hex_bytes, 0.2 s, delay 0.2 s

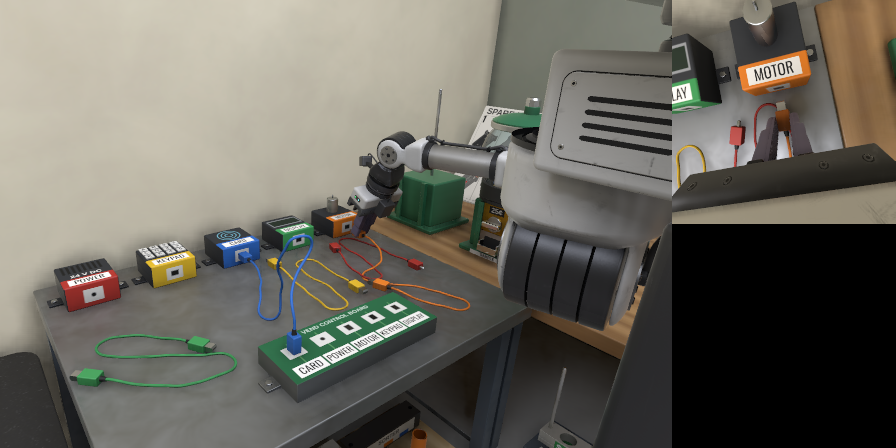R 70 402 1012, -27 90 33, 78 0 63, 18. Base. Camera 1286, 1 36 93, 100 -3 0

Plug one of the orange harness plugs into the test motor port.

8368098178058147F2FF0800800800
